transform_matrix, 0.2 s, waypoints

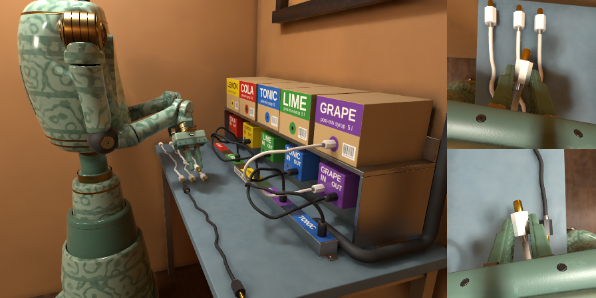R 347 -245 892, 9 -53 -84, -98 -18 1, 20. L 348 245 895, 9 53 -84, 98 -18 -1, 20. Base. Camera 130 -1236 1253, 29 91 -28, 95 -31 -1
right matrix: 0.158 -0.984 0.088 0.347 -0.829 -0.180 -0.529 -0.245 0.537 0.010 -0.844 0.892; gripper: 0.020
left matrix: 0.150 0.985 0.090 0.348 0.829 -0.175 0.531 0.245 0.538 -0.005 -0.843 0.895; gripper: 0.020
base: 0.000 0.000 0.000

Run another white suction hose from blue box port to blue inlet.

right matrix: 0.157 -0.984 0.088 0.347 -0.829 -0.180 -0.529 -0.245 0.537 0.010 -0.844 0.892; gripper: 0.000
left matrix: 0.152 0.984 0.090 0.348 0.830 -0.177 0.529 0.245 0.536 -0.006 -0.844 0.895; gripper: 0.000
base: 0.000 -0.003 0.000
